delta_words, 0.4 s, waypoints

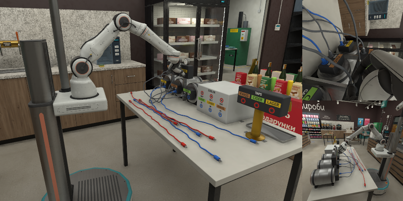R 247 336 1641, 66 66 36, -48 -1 88, 2, tips 26 49 154, 26 81 157, 9 64 89, -14 61 79, -32 59 72. Base. Camera 1362, 0 32 95, 100 1 0

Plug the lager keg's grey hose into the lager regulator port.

R right 14 away 6 cw 1 close 2t503529483i506473482m500500500r499501499l501500500 B500500500
